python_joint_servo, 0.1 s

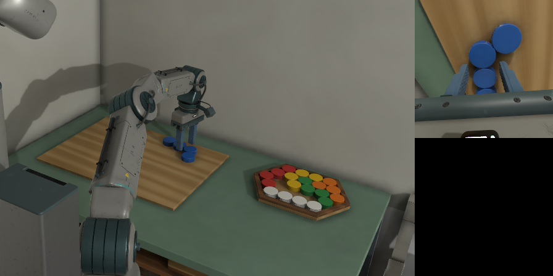R joints -30 62 -41 48 37 80 100, 723 182 37, -1 2 -100, -99 17 1, 50. Torso joints 393. Base. Camera -707 -567 901, 80 38 -46, 46 -88 8
arm.servo_j([-0.524, 1.089, -0.718, 0.835, 0.652, 1.393, 1.739])
arm.gripper.move(0.050)
torso.move(0.393)
base.move(0.000, 0.000, 0.000)

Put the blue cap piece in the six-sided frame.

arm.servo_j([-0.526, 1.092, -0.716, 0.842, 0.652, 1.383, 1.737])
